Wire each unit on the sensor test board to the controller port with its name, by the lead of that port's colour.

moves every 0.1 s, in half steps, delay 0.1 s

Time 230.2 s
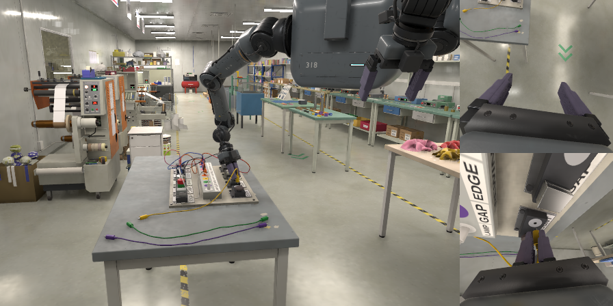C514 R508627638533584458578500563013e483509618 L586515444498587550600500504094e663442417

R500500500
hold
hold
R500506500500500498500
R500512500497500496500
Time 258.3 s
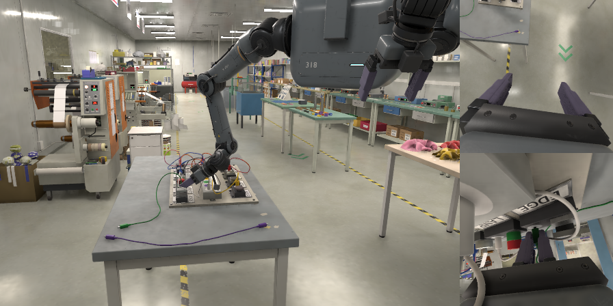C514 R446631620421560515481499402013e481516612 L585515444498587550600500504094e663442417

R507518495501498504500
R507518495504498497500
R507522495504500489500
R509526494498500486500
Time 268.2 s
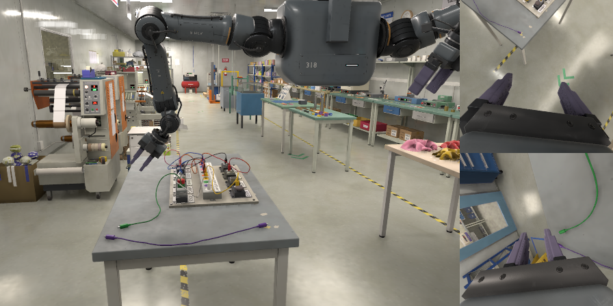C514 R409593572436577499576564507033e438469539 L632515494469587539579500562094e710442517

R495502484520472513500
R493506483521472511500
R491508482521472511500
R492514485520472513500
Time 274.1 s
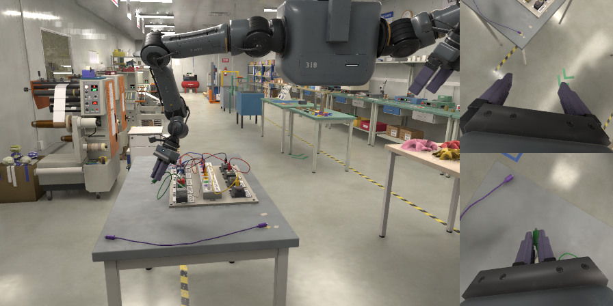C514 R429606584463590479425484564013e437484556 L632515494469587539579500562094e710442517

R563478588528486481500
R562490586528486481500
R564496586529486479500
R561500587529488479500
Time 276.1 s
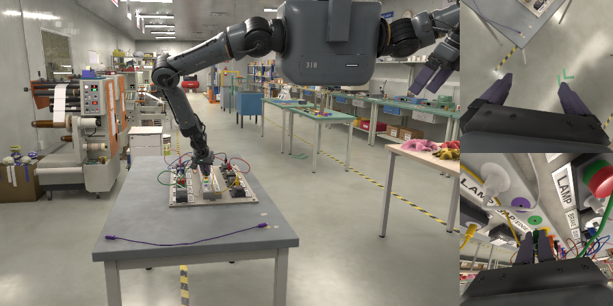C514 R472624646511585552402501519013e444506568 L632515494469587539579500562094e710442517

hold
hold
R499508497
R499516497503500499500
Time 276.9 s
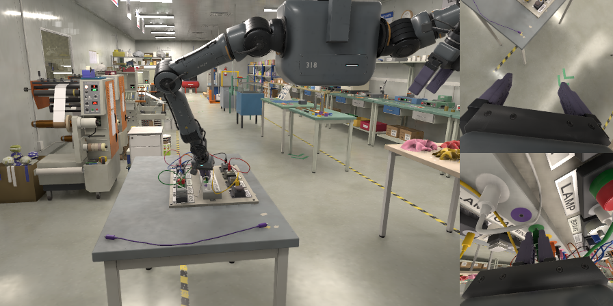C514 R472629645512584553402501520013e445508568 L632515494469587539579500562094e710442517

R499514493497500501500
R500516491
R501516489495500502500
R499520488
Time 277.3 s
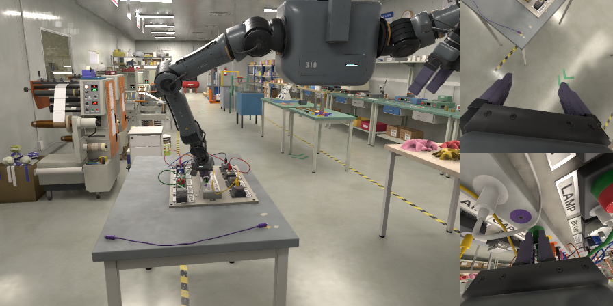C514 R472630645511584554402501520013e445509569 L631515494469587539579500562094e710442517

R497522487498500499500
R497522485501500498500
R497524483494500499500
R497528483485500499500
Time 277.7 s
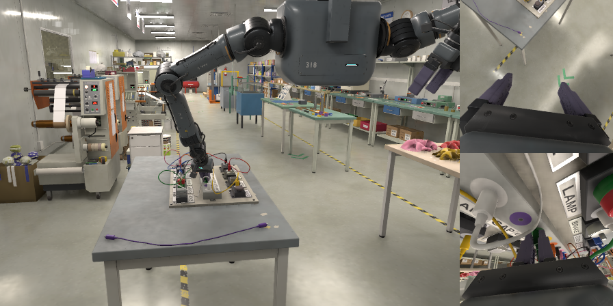C514 R472631645513582555402502520013e446510568 L631515494469587539579500562094e710442517

R498532481482500504500
R499534479484502510500
R499536479489502508500
R499532479495500502500
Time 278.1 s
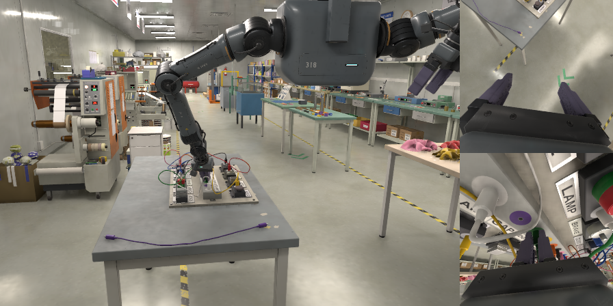C514 R472631646511584552402501520013e446510569 L631516494469587539579500562094e710442517

R499518488495500502500
R500502496495500502500
R499498497
hold
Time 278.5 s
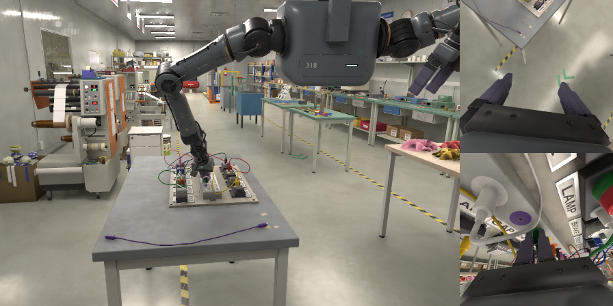C514 R472631646511585552402501519013e446510569 L632515494469587539579500562094e710443517

hold
R499498497
R499498497498500499511
R498500499
R500502500
hold
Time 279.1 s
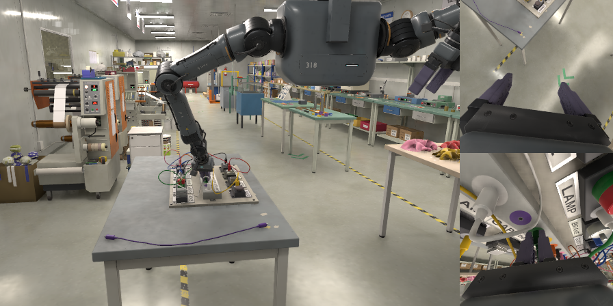C514 R472631645511585551402501519024e446510569 L632515494469587539579500562094e710442517

hold
hold
hold
hold
R499492497500500500508
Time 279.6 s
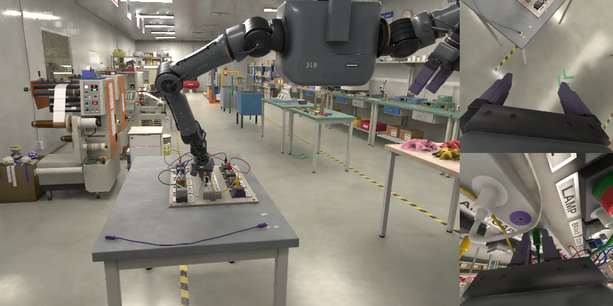C514 R472631646511585551402501519024e446510570 L632515494469587539579500562094e710442517

R497480492
R495462488
R497446485
R494432481498502504500
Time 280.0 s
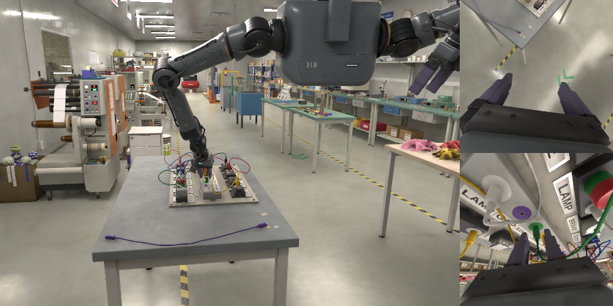C514 R472623643511585551402501519032e442503566 L632515494469587539579500562094e710442517

R492424476497504505500
R487424469492510512500
R478432460486518518500
R470448453485522521500
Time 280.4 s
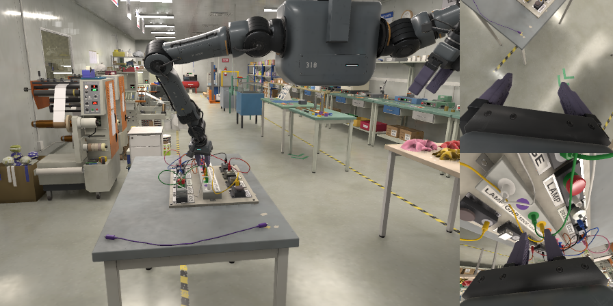C514 R468606636507589545404494527032e438489559 L632515494469587539579500562094e710442517

R464466443483522525500
R458484433485522526500
R453496424485520526500
R448502417483520525500
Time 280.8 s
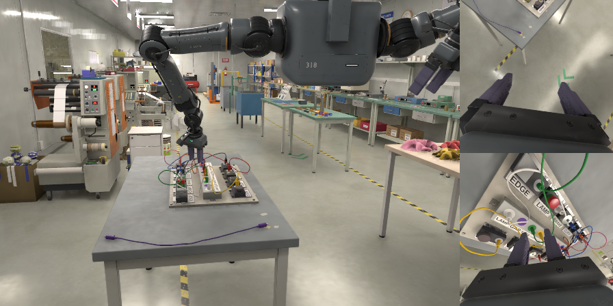C514 R459601622496594534412480544032e437480553 L632515494469587539579500562094e710442517

R448502417483522525500
R445502418483522525500
R447500419483522525500
R447500419485520526500
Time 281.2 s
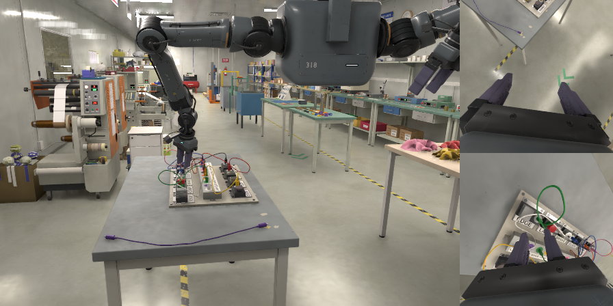C514 R447602603482596523426471561032e437473547 L632515494469587539579500562094e710442517

R447500419485520524500
R448502417484522523500
R445506418483522525500
R444512420485520526500
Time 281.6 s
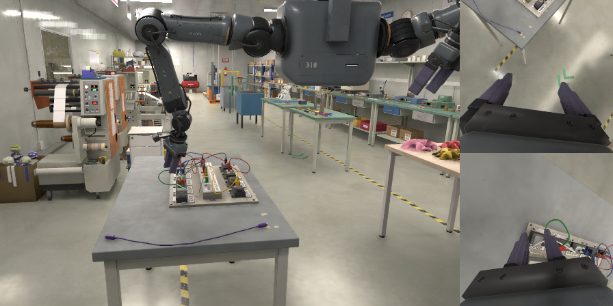C514 R435602585467593516444467576032e438468544 L632515494469587539579500562094e710442517

R447516419485520526500
R447524419485522526500
R447532419483522525500
R447540419483522525500
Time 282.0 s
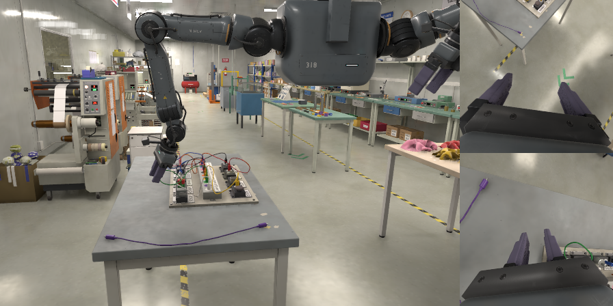C514 R423607567452587511463469588032e437471545 L632515494469587539579500562094e710442517

R448546422485520526500
R449550424485520524500
R451554425485520524500
R451554425485520524500
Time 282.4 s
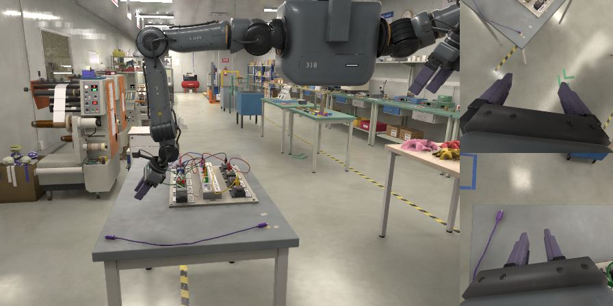C514 R412618550438578510484474595032e438486548 L631515494469587539579500562094e710442517

R452554426485520524500
R452552431485520526500
R457550435483520525500
R463544445483520525500e536588482
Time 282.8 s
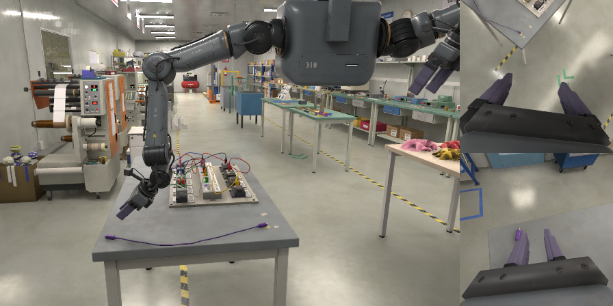C514 R401630534427567512503485599032e443507549 L632515494469587539579500562094e710442517

R469536455485520526500
R479526467485520524500
R487520482487516520500
R492514494492510512500
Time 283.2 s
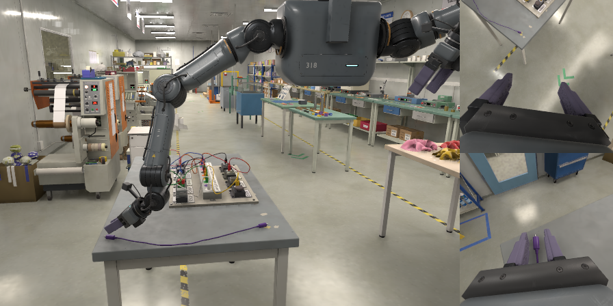C514 R396636527418555518520498598032e451522545 L632515494469587539579500562094e710442517

R496510498497504505500
hold
hold
hold
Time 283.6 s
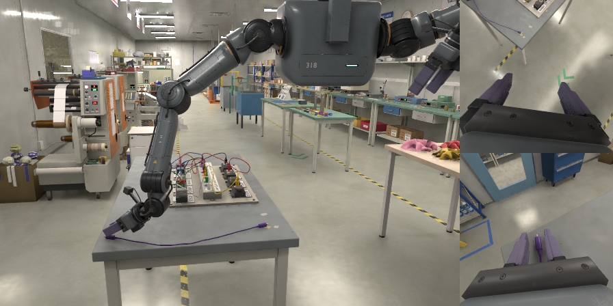C514 R395638527417553518522500598032e453525544 L632515494469587539579500562094e710442517

hold
R503514499
R505528498498498499500
R507528499
R502518501
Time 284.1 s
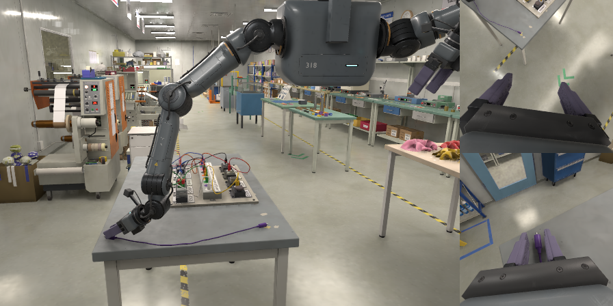C514 R396641526417553517521500598032e456528543 L632515494469587539579500562094e710442517

R498508499
hold
hold
R500502500500500500468
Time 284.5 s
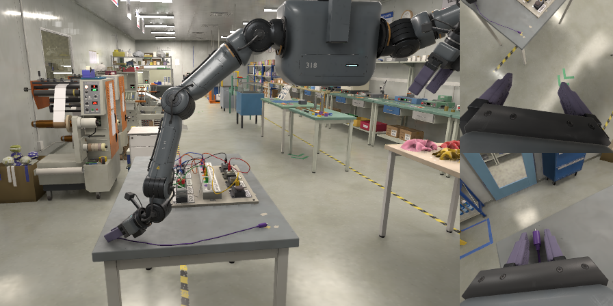C514 R396643527417553518521500598032e457529543 L632515494469587539579500562094e710442517

hold
hold
hold
hold
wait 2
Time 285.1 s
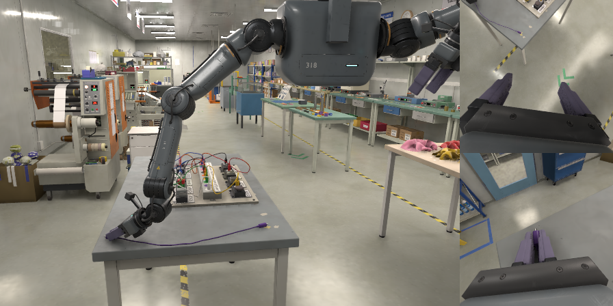C514 R396643527417553518521500598013e457529543 L632515494469587539579500562094e710442517

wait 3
R500498500
R501492503499500497500
R507484513501498494500
R515476523502496487500
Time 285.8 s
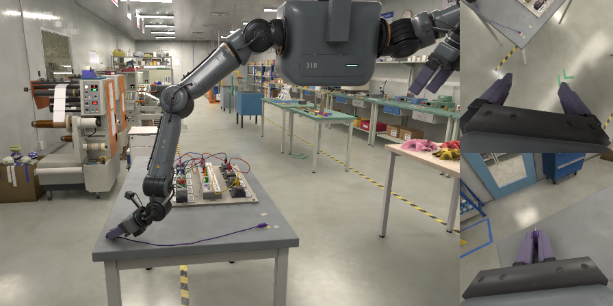C514 R397641528418555517520499598013e454526544 L632515494469587539579500562094e710442517

R525466535503494481500
R534456544502492479500
R542448558503492477500
R550444568505492478500
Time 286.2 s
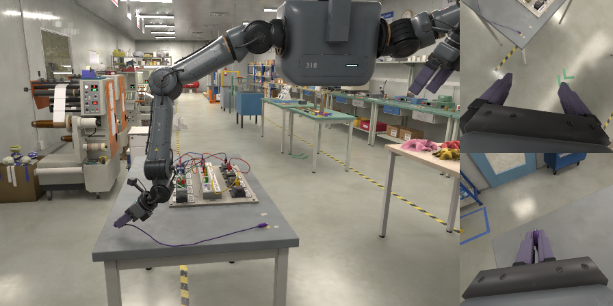C514 R404632537427567514514495599013e444509550 L632515494469587539579500562094e710443517

R554442570505492478500
R553442572505494478500
R553442572504494479500
R554442575504494479500
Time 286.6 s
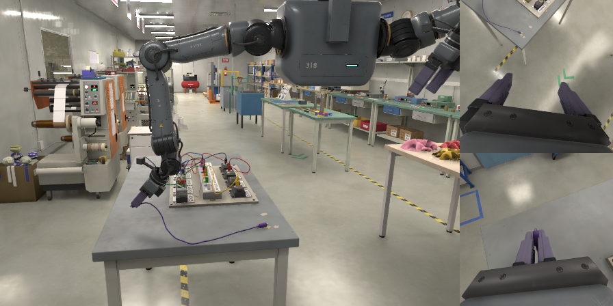C514 R416619553437577512507490599013e438488549 L632515494469587539579500562094e710443517

R556444576502494479500
R554448575503492477500
R557454578505492478500
R560460580503492477500
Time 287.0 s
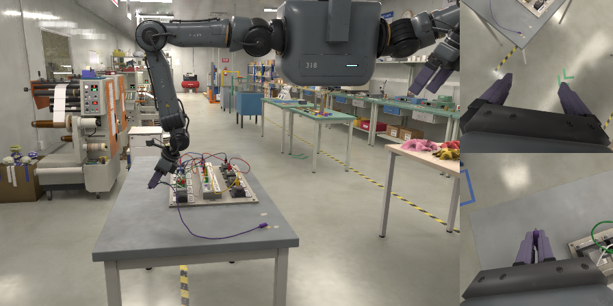C514 R429607570450586511500487599013e437473545 L631515494469587539579500562094e710442517

R562470581503492477500
R561478583503492477500
R563488584504492475500
R563494584504490475500
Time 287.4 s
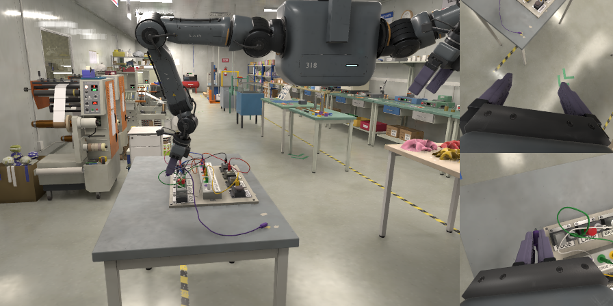C514 R443602588466594511491485599013e437473546 L632515494469587539579500562094e710442517

R561498583503490477500
R563502584503492477500
R563502584503492477500
R563502584503492477500
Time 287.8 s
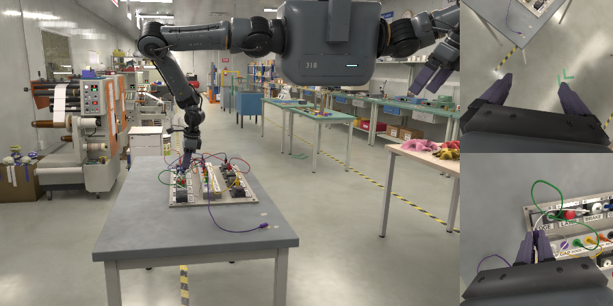C514 R456602607483598512482485597013e437481554 L632515494469587539579500562094e710442517

R563500584504492475500
R563500584504492475500
R563500584503492477500
R563500584505492478500
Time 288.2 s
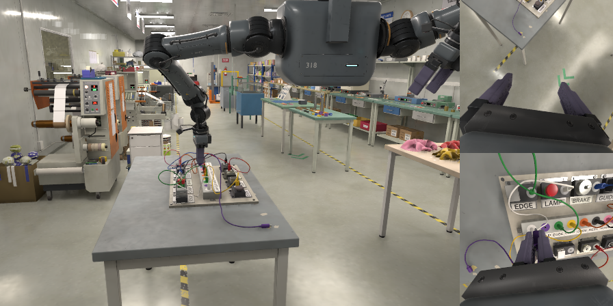C514 R470602625500599513473487595013e439489564 L632515494469587539579500562094e710442517

R563500584505492478500
R562500586504492475500
R562498586504492475500
R563498584505492478500
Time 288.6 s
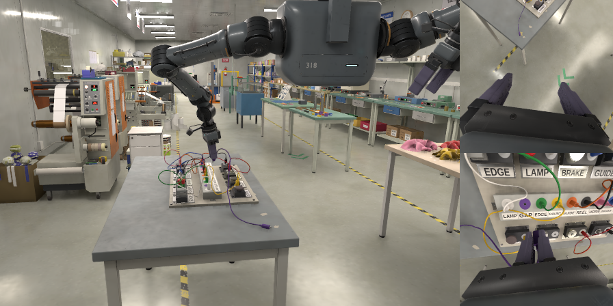C514 R484602644518597517465490593013e443497575 L632515494469587539579500562094e710442517

R561500583505492478500
R557504577503492477500
R549514568506492476500
R542528555506492476500
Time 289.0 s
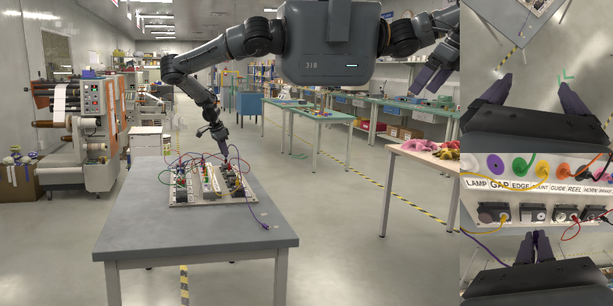C514 R497603661533592521458494591013e449504586 L632515494469587539579500562094e710442517

R532544539505492478500
R524556528504492479500
R512566515503494486500e532548512
R504570505501498494500e533546510
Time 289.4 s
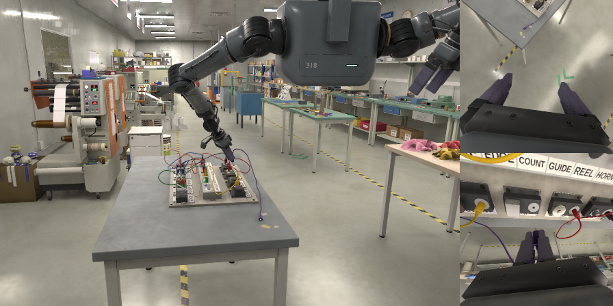C514 R503615668546585525453499588013e455514590 L632515494469587539579500562094e710442517

R502562501501498498500
R500550500
R498534499
R500520500
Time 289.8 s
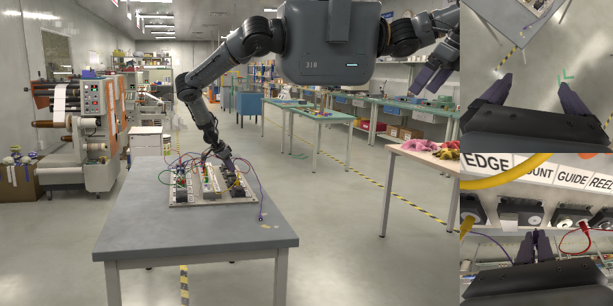C514 R503626668546585526452499588013e461520592 L632515494469587539579500562094e710442517

R498508499
hold
R500500500
hold
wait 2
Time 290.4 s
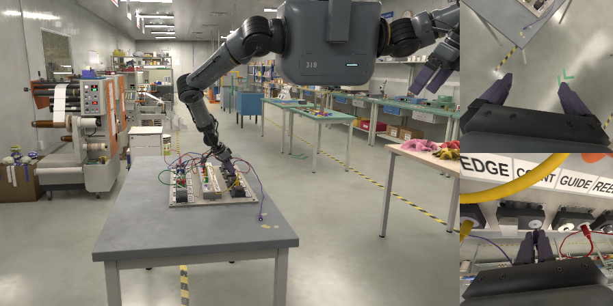C514 R503627668546585526452499588013e461520592 L632515494469587539579500562094e710442517

R500508500499500497500
R502514501500500496500
R502514501502500496500
R498512499
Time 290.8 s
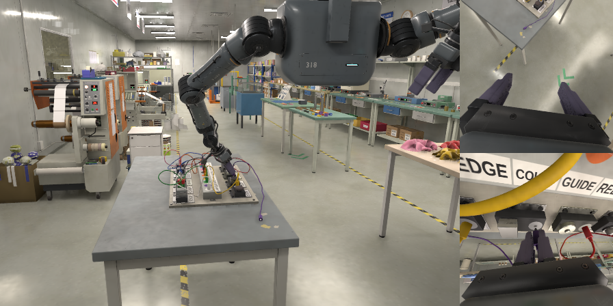C514 R503630668548584526452500588013e463522593 L632515494469587539579500562094e710442517

R496512498500500500500
R499512497
R501512494499500502500
R502514492
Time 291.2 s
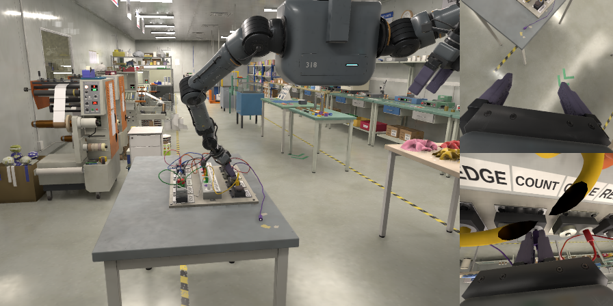C514 R503631668548584527452500588013e464523593 L631515494469587539579500562094e710442517

R502516492496500503500
R502518492
R500520491498500499500
R497520489500500496500
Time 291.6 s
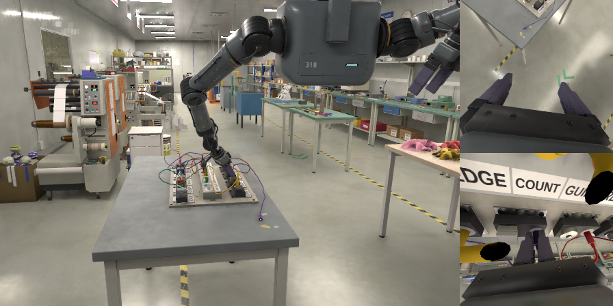C514 R503633668549583527452500588013e464523593 L631515494469587539579500562094e710442517

R497522487494500499500
R498526486487500507500
R499530484489500512500
R500532482494500517500
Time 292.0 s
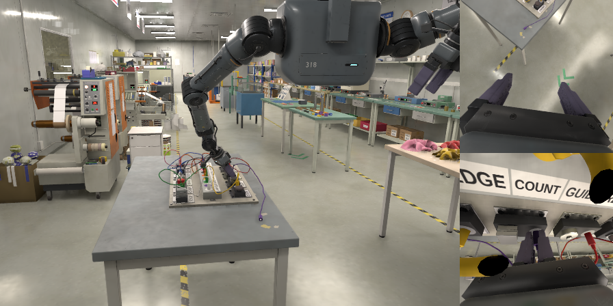C514 R503633668549584524452502588013e465523595 L631516494469587539579500562094e710442517

R498534481497500510500
R499530484499500502500
R500516491
R503500499497500505500
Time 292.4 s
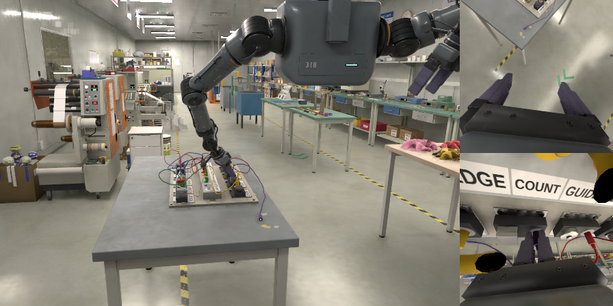C514 R503633668548584526452500588013e465523594 L631516494469587539579500562094e710442517

R502496501
hold
hold
R502496501501500498500
hold
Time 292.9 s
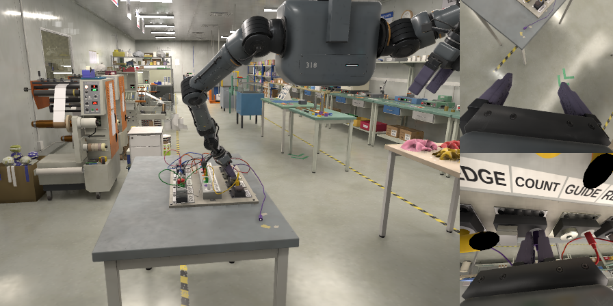C514 R503633668546585525452500588013e465523595 L632515494469587539579500562094e710442517

R502496501501500498511
R500500500
hold
R500502500
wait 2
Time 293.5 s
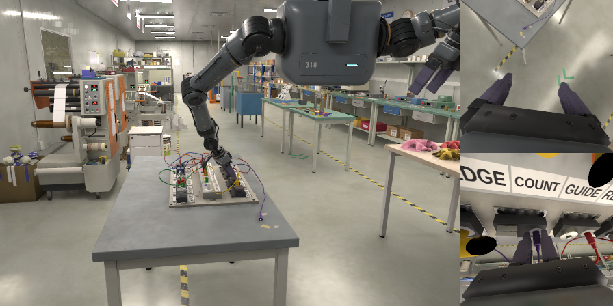C514 R503633669546585526452500588024e465523595 L632515494469587539579500562094e710442517

hold
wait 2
R502494501
R507486504
R510476507
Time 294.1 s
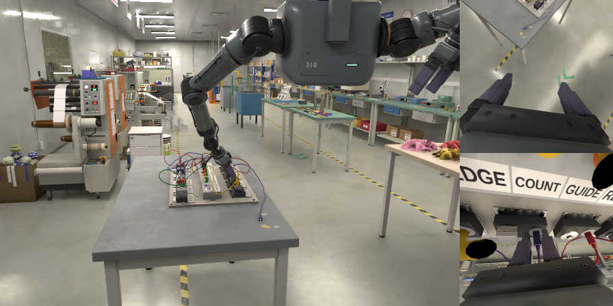C514 R503632669547585526452500588024e464522594 L632515494469587539579500562094e710442517

R513472509
R512476506
R511482505
R504490502
